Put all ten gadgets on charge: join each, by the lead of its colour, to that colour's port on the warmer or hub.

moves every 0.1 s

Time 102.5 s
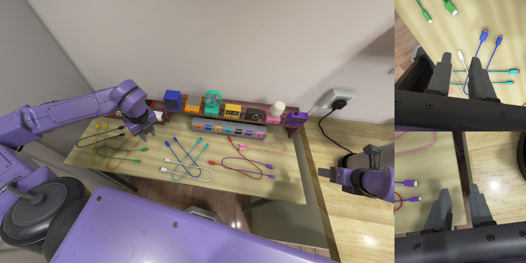C557 R622634293507590543599500484028e623595186 L457626324495600503571501571028e381572286 E516557

L562524486503476502500e543531557
L562523486503476502500
L562523484504478504500
L561522483505480507500
L560521480506484511500
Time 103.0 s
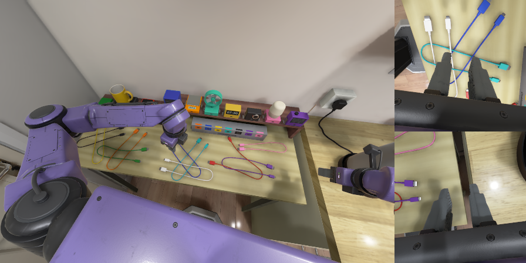C557 R622634293507590543599500484028e624595186 L482635318487599506545501589028e403583309 E516557

L558520479507486514500
L557520477508489517500
L555519476509491519500
L555519475508493521500
L554518474508493521500
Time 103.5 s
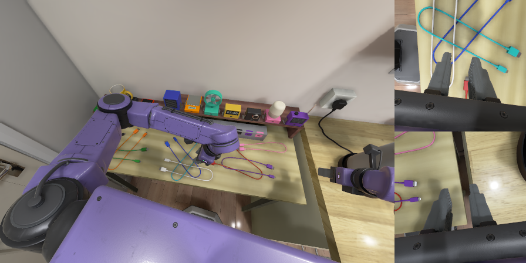C557 R622634293507590543599500484028e623595186 L505644309461591512531501595028e442586323 E516557

L550516476507494519500e596492490
L543514479506495516500e581489484
L532510484504496512500e562489483
L523508489502497508500
L515505493501498505500
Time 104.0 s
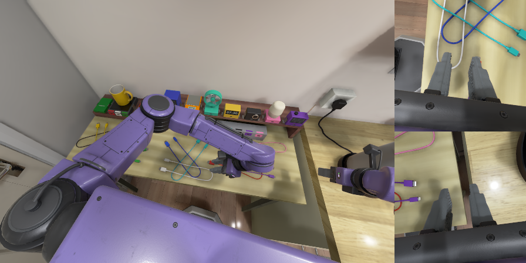C557 R621634293507590543599500484028e623595186 L520648302442580515524500597028e474582319 E516557

L508503496
L504501498500500501500
hold
hold
hold
L502503504501500502500
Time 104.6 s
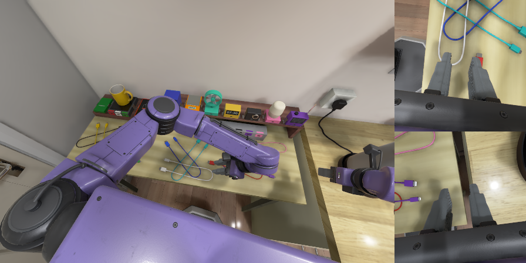C557 R621634293507590543599500484028e623595186 L522649301440579515524500597028e478582317 E516557

L504506509501500504500
L506510517502500507500
L509513522502500508500
L509514524503500509500
L509513522502500508500
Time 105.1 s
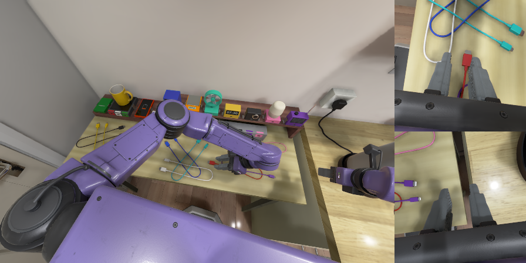C557 R621634293507590543599500484028e623595186 L525653309432572516524500597028e484582313 E516557

L507510518502500507500
L505507513
L503504508501500503500
L501503504
hold
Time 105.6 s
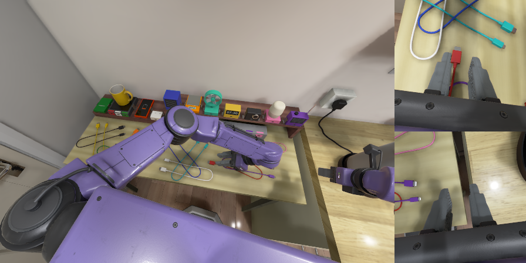C557 R621634293507590543599500484028e623595186 L526656313428567517523500597028e490583309 E516557

hold
hold
L500499500
L499498500
L499496499
L498496498
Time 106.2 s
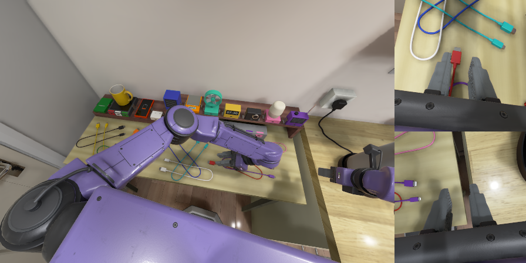C557 R621634293507590543599500484028e623595186 L526655313428567517524500597028e490583309 E516557

L498497498
L497498498500501500520
hold
L498500498
hold
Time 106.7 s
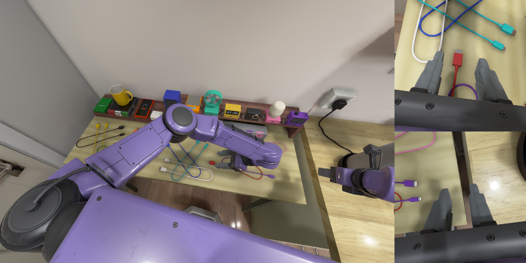C557 R621634293507590543599500484028e623595186 L525655312428567518524500597048e489582310 E516557

hold
hold
L495504501500499500493
L491509502
L487514503
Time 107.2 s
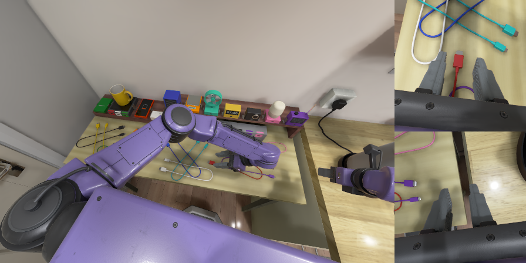C557 R621634293507590543599500484028e623595186 L524657312428567517524500597041e488583310 E516557

L487518503
L490519503
L494518501
L497515501
L499511500
